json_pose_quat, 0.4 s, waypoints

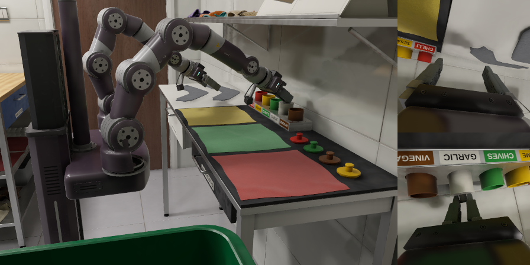R 653 -67 941, 81 17 -57, -21 98 0, 18. L 483 282 934, 80 17 -58, -21 98 0, 94. Base. Camera 1 -1149 1208, 27 91 -31, 96 -29 0
{"right": {"position": [0.653, -0.067, 0.941], "rotation": [0.463, -0.091, 0.880, 0.049], "gripper": 0.018}, "left": {"position": [0.483, 0.282, 0.934], "rotation": [0.457, -0.094, 0.883, 0.047], "gripper": 0.094}, "base": [0.000, 0.000, 0.000]}

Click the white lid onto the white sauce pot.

{"right": {"position": [0.653, -0.066, 0.937], "gripper": 0.038}}
